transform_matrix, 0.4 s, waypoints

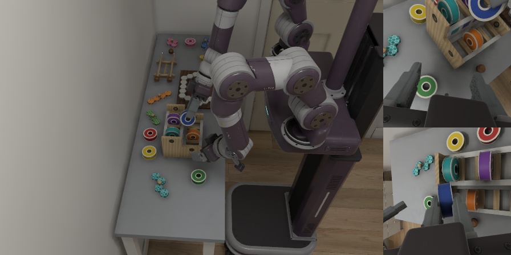R 410 9 185, 37 42 -83, 15 -91 -39, 20. L 355 136 140, 46 -50 -74, -70 -72 5, 78. Base. Camera 351 891 1106, 4 -66 -75, -100 -6 0
right matrix: 0.917 0.149 0.371 0.410 -0.023 -0.907 0.422 0.009 0.399 -0.395 -0.827 0.185; gripper: 0.020
left matrix: 0.549 -0.697 0.461 0.355 -0.492 -0.715 -0.496 0.136 0.676 0.045 -0.736 0.140; gripper: 0.078
base: 0.000 0.000 0.000

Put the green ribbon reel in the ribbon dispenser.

right matrix: 0.889 0.066 0.453 0.421 -0.017 -0.984 0.176 0.006 0.458 -0.164 -0.874 0.180; gripper: 0.000
left matrix: 0.726 -0.541 0.424 0.348 -0.448 -0.840 -0.305 0.160 0.522 0.031 -0.852 0.107
